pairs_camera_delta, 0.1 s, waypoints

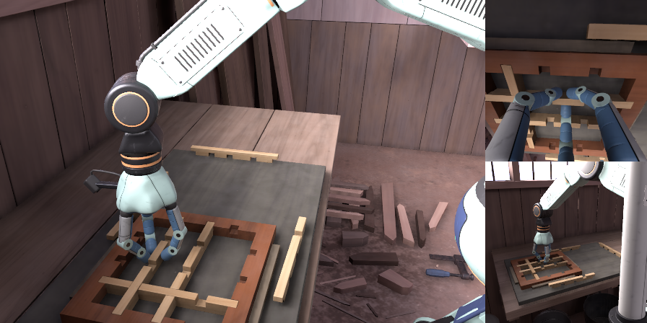R -146 146 743, 3 91 40, 68 -31 67, 15, tips 0 -16 146, 10 4 146, -18 10 147. Base. Camera 505, 0 -89 -45

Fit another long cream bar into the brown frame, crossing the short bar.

position x=+2 y=-5 z=-3 rotation rx=+0.5 ry=+0.1 rz=+0.0 grip=+13 thumb thumb_x=+0 thumb_y=-6 thumb_z=+1 index index_x=+11 index_y=+8 index_z=+1 middle middle_x=+0 middle_y=+1 middle_z=+0 | base forward=+0 left=+0 turn_left=+0.0
